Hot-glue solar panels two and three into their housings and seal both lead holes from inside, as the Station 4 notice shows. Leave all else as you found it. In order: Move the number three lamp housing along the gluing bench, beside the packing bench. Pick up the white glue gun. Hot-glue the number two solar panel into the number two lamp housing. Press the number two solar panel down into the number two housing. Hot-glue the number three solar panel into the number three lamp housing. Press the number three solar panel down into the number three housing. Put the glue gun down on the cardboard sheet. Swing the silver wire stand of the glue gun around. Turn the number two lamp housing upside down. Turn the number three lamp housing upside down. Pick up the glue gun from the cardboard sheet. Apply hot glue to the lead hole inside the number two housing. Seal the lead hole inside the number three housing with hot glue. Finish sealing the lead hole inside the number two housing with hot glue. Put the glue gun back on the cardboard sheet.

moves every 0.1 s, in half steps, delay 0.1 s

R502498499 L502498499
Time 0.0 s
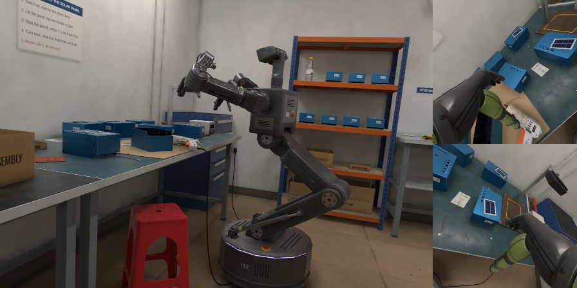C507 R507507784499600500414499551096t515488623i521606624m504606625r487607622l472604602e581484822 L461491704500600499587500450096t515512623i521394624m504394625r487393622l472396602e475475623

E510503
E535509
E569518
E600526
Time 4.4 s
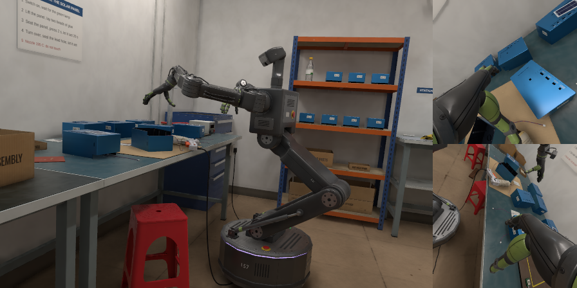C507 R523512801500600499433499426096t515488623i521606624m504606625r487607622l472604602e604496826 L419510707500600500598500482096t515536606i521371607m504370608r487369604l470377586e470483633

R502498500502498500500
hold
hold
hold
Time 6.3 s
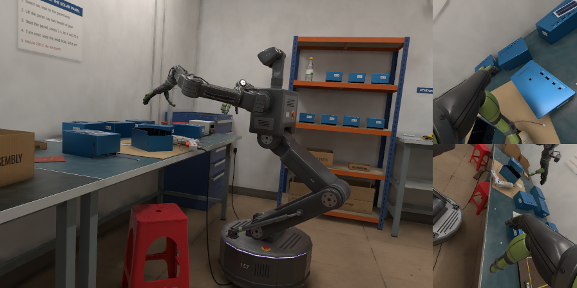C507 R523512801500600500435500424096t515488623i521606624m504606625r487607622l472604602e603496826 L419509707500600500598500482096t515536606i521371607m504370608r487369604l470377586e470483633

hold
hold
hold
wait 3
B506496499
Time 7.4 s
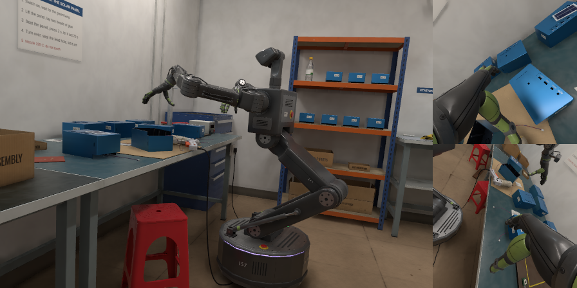C507 R521512807499600501435500424096t515488623i521606624m504606625r487607622l472604602e601496832 L417509713500600501598500482096t515536606i521371607m504370608r487369604l470377586e466483640

B550469493
B554467492
B555466492
B555466493
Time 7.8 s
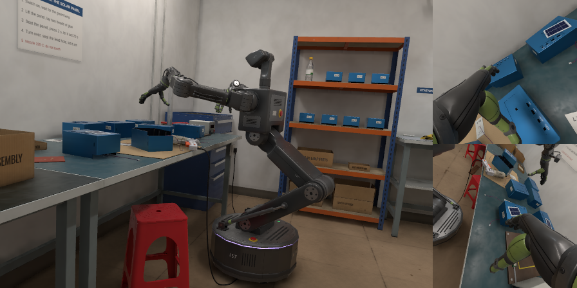C507 R512512831500600500433500426096t515488623i521606624m504606625r487607622l472604602e592496853 L405509739500600500598500480096t515536606i521371607m504370608r487369604l470377586e454483664

B553467493
B548470494
B542474494
B533480495
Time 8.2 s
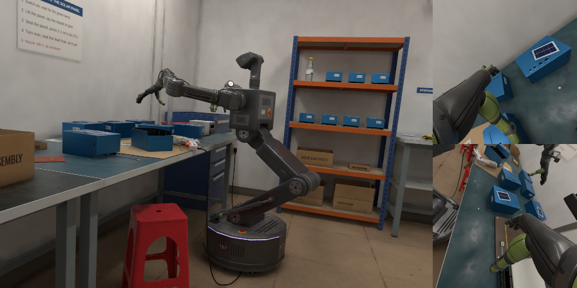C507 R502512856500600500432500427096t515488623i521606624m504606625r487607622l472604602e583496876 L394510767500600500598500478096t515536606i521371607m504370608r487369604l470377586e441483691

B523486497
B513492499
hold
hold
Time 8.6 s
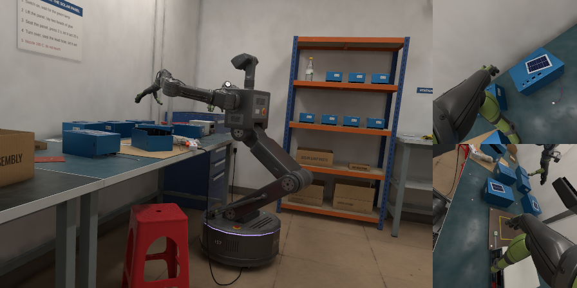C507 R498512868500600500431500428096t515488623i521606624m504606625r487607622l472604602e579496888 L389509780500600500597500477096t515536606i521371607m504370608r487369604l470377586e435483703

hold
hold
hold
L491504516
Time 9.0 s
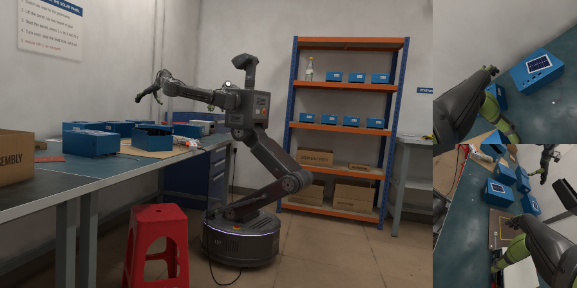C507 R498512867500600500431500428096t515488623i521606624m504606625r487607622l472604602e579496887 L389509779500600500597500477096t515536606i521371607m504370608r487369604l470377586e435483703

L483510533
L473520557
L462528576
L457538584
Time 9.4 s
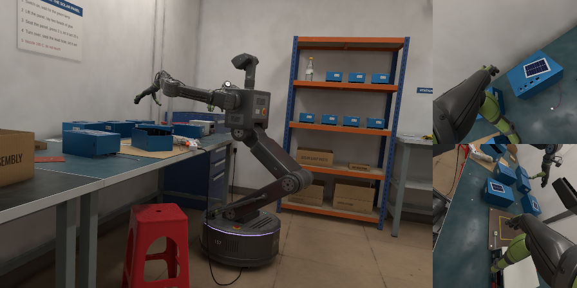C507 R498512868500600500431500428096t515488623i521606624m504606625r487607622l472604602e579496888 L385512786500600500597500477096t515536606i521371607m504370608r487369604l470377586e434483711

L455546585499502503500
L460554577
L465558567
L473550549
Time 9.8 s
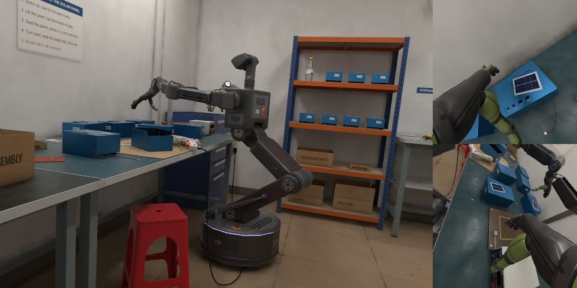C507 R498512868500600500431500428096t515488623i521606624m504606625r487607622l472604602e579496888 L376522804501600499597499476096t515536606i521371607m504370608r487369604l470377586e435487732

L482536534
L491516516
hold
hold
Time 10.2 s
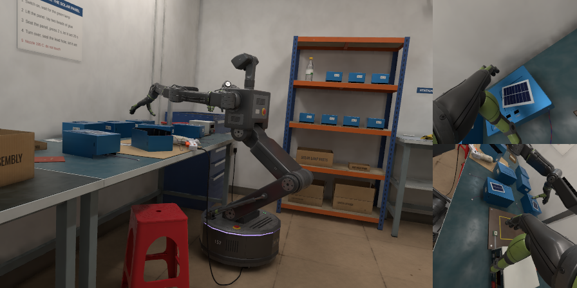C507 R498512868500600500431500428096t515488623i521606624m504606625r487607622l472604602e579496888 L371530813500600499597499476096t515536606i521371607m504370608r487369604l470377586e437491743

hold
hold
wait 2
L501498494
hold
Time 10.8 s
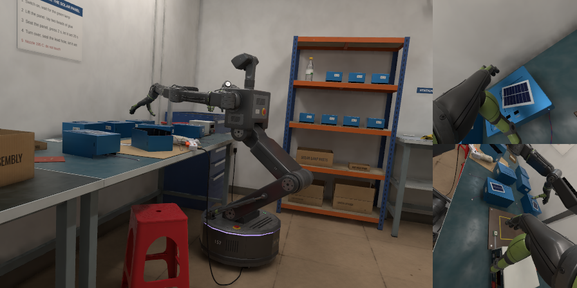C507 R498512868500600500431500428096t515488623i521606624m504606625r487607622l472604602e579496888 L371530813500600500597500476096t515536606i521371607m504370608r487369604l470377586e437491743

hold
hold
L498510497
L494524494500498500500e503506501
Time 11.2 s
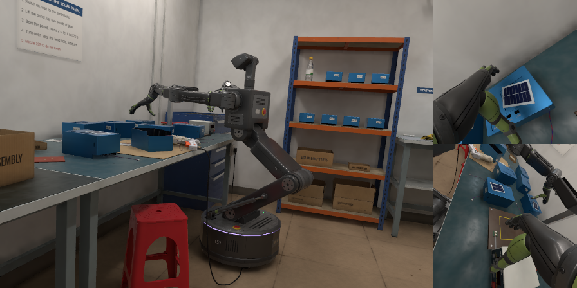C507 R498512868500600500431500428096t515488623i521606624m504606625r487607622l472604602e579496888 L371530812500600500597500476096t515536606i521371607m504370608r487369604l470377586e437491742

R501496497 L493538493
L493540493
L497536495
L499526496
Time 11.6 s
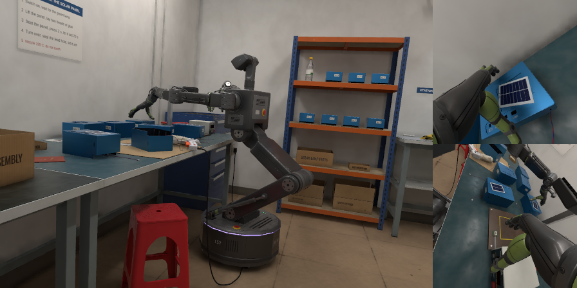C507 R498512868500600500431500428096t515488623i521606624m504606625r487607622l472604602e579496888 L370538811500600499597500477096t515536606i521371607m504370608r487369604l470377586e437493742

L502514496
hold
hold
hold
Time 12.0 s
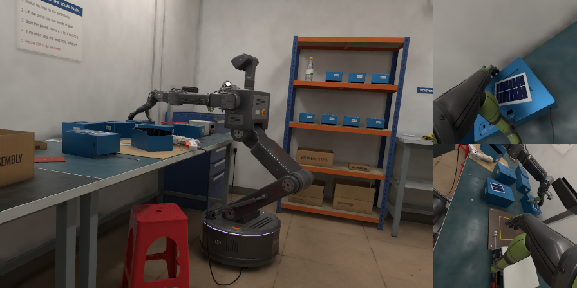C507 R498512868500600500431500428096t515488623i521606624m504606625r487607622l472604602e579496888 L370542811500600500597500477096t515536606i521371607m504370608r487369604l470377586e437496742

Lt500496505i500505504m500505504r500505505l502505506
L499498498502500499500
Li500504504m500505504r500505504l502505506
L502498499t500496503i500503503m500505504r500506504l501505505
Li500498499m500504504r500506504l500505504
